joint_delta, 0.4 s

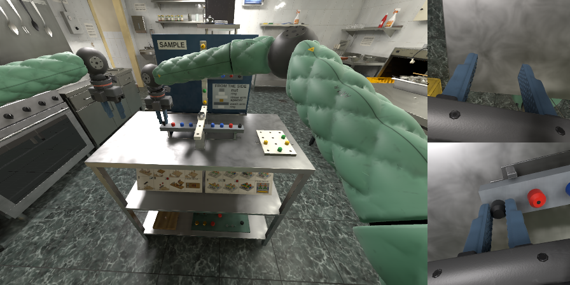R joints 111 -1 -109 77 -65 77 -107, 777 260 84, 0 0 -100, -3 -100 0, 17. L joints 107 66 -94 106 99 -99 -148, 724 442 142, 0 0 -100, -14 -99 0, 50. Torso joints 538. Camera 150 7 431, 80 0 -61, 1 -100 0

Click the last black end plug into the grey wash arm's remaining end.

R493497487501498485500483 L500499500498500500499500 T499
